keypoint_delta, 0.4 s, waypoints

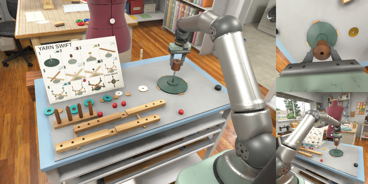R 249 552 973, 0 100 0, -99 0 -17, 53. Base. Camera 714, 3 62 78, 100 -5 0

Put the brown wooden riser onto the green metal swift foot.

R500545500490500499509500502
